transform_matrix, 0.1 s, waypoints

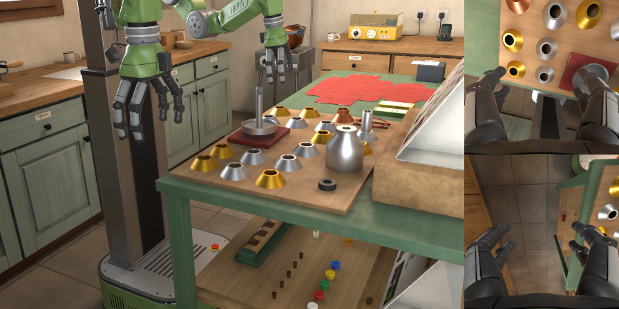R 454 -549 227, 0 0 -100, 0 100 0, 99, tips 18 -58 147, 18 57 147, -18 57 147, -18 -57 147. L 416 146 183, 11 11 -99, 20 -98 -9, 117, tips 18 67 147, 18 -66 147, -18 -66 147, -18 66 147. Base. Camera 974 -1160 481, -46 80 -38, 87 49 -3
right matrix: -1.000 0.000 -0.003 0.454 0.000 1.000 0.002 -0.549 0.003 0.002 -1.000 0.227; gripper: 0.099; thumb: 0.018 -0.058 0.147; index: 0.018 0.057 0.147; middle: -0.018 0.057 0.147; ring: -0.018 -0.057 0.147
left matrix: 0.973 0.199 0.113 0.416 0.187 -0.976 0.110 0.146 0.133 -0.086 -0.987 0.183; gripper: 0.117; thumb: 0.018 0.067 0.147; index: 0.018 -0.066 0.147; middle: -0.018 -0.066 0.147; ring: -0.018 0.066 0.147
base: 0.000 0.000 0.000

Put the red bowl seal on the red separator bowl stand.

right matrix: -1.000 0.000 -0.001 0.453 0.000 1.000 0.001 -0.549 0.001 0.001 -1.000 0.228; gripper: 0.085; thumb: 0.018 -0.053 0.147; index: 0.018 0.045 0.147; middle: -0.018 0.045 0.147; ring: -0.018 -0.045 0.147
left matrix: 0.949 0.264 0.174 0.479 0.241 -0.960 0.144 0.172 0.205 -0.095 -0.974 0.161; gripper: 0.103; thumb: 0.018 0.066 0.147; index: 0.018 -0.065 0.147; middle: -0.018 -0.065 0.147; ring: -0.018 0.065 0.147
